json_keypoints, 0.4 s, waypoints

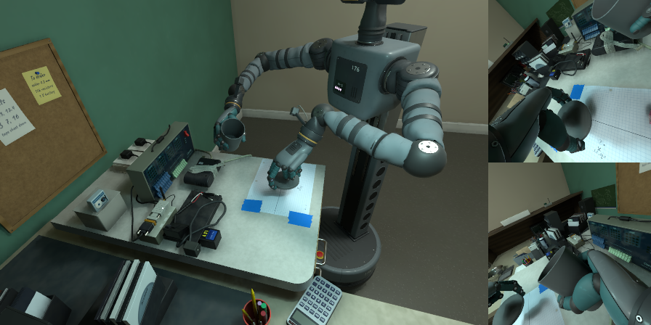R 499 -102 973, 0 84 -55, 100 0 0, 49, tips 15 14 123, 20 79 124, 4 76 125, -12 77 122, -27 89 109. L 423 94 915, 2 -1 -100, -100 0 -2, 77, tips 15 0 125, 24 -92 126, 6 -92 125, -10 -43 56, -22 -42 51. Camera 774 586 1455, -32 -72 -61, -88 46 -8
{"right": {"points": [499.3, -202.3, 1038.2, 464.8, -101.7, 972.8, 533.5, -101.7, 972.6], "thumb": [15.2, 13.5, 123.3], "index": [20.4, 78.9, 124.4], "middle": [3.5, 75.7, 124.9], "ring": [-12.4, 76.6, 121.7], "little": [-27.4, 88.7, 109.1]}, "left": {"points": [421.6, 95.2, 1034.9, 374.8, 94.1, 914.2, 472.2, 93.8, 915.7], "thumb": [14.7, 0.2, 124.6], "index": [24.0, -92.3, 125.6], "middle": [5.6, -92.0, 125.4], "ring": [-10.3, -42.9, 55.6], "little": [-22.0, -41.8, 50.9]}}

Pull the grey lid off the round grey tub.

{"right": {"points": [499.7, -203.0, 1038.2, 472.7, -102.4, 972.8, 526.5, -102.5, 972.7], "thumb": [14.3, 43.5, 117.5], "index": [20.9, 63.5, 122.2], "middle": [4.0, 65.2, 122.0], "ring": [-12.5, 70.4, 120.8], "little": [-27.3, 87.0, 109.6]}, "left": {"points": [418.1, 102.0, 979.9, 377.8, 101.2, 859.4, 461.4, 101.1, 860.4], "thumb": [17.0, -37.8, 121.6], "index": [22.0, -71.9, 125.4], "middle": [6.1, -72.4, 122.3], "ring": [-10.6, -42.4, 56.1], "little": [-20.9, -40.0, 52.4]}}
